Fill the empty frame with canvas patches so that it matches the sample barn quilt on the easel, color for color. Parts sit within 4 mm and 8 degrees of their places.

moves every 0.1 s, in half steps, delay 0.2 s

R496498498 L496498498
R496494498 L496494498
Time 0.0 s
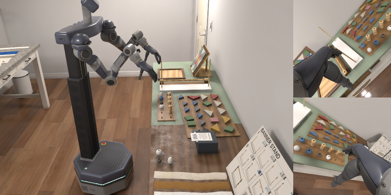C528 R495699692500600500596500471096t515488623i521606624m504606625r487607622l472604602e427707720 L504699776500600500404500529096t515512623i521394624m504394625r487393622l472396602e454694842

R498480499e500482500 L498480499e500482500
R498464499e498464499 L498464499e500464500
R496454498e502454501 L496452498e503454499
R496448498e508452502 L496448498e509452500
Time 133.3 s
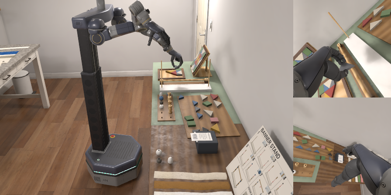C528 R508624649503600499593497464096t515488623i521606624m504606625r487607622l472604602e482609723 L553715793500600500401500516023t516473624i524435625m506435625r490457556l478458551e495657870

B470560453
B469562451
B468563450
Lt500489497i498506498 B468564450
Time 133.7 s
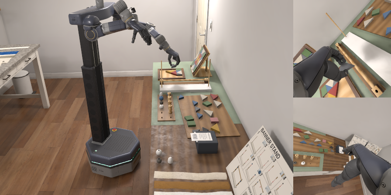C528 R482624665503600498587497450096t515488623i521606624m504606625r487607622l472604602e467609742 L548715800500600500405500531023t516473624i524435625m506435625r490457556l478458551e503657886

B468564449
B468564449
B468564449
B468564450
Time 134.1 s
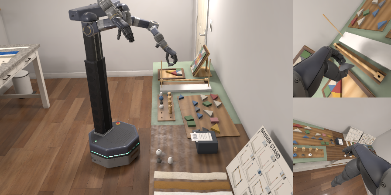C528 R457624687503600498578496437096t515488623i521606624m504606625r487607622l472604602e455610764 L544715810500600500411500545023t516473624i523434625m506435625r490457556l478458551e512657901

B469563451
B469562452
B470560452
B471557454
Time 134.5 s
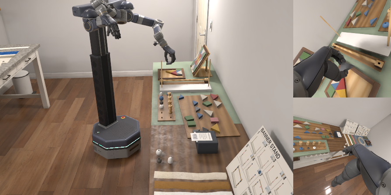C528 R437624711502600497567497426096t515488623i521606624m504606625r487607622l472604602e447610788 L541715819500600500419500559023t516473624i523434625m506435625r490457556l478458551e525657914

B472555456
B473553459
B475550461
B476546463
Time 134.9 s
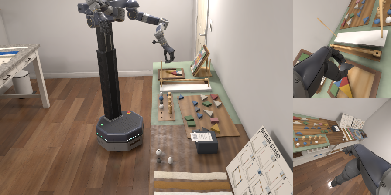C528 R422624735502600497556496418096t515488623i521606624m504606625r487607622l472604602e442610810 L540715828500600500428500569023t516473624i523434625m506435625r490457556l478458551e537657924

B478542466
B480539469
B482535472
B483531475
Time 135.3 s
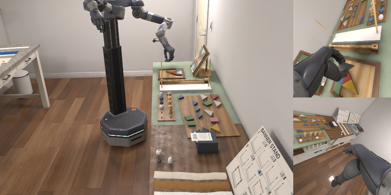C528 R413624755502600497547496412096t515488623i521606624m504606625r487607622l472604602e441610827 L541715835500600500436500577023t516473624i523434625m506435625r490457556l478458551e547657930

Lt499489498 B486526479
B488522482
B491518486
B493513490
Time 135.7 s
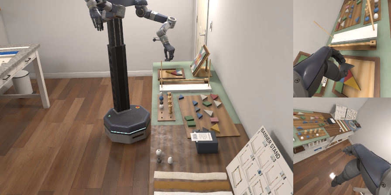C528 R408624768501600497541496409096t515488623i521606624m504606625r487607622l472604602e441610838 L541715839500600500441500581023t515473624i523435625m506435625r490457556l478458551e554657934

B496508494
hold
hold
hold
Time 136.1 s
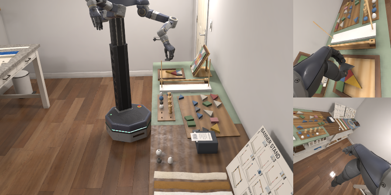C528 R407624772501600497539496408096t515488623i521606624m504606625r487607622l472604602e441610842 L542715840500600500443500582023t514473624i523435625m506435625r490457556l478458551e556657935

Lt502489497
hold
hold
hold
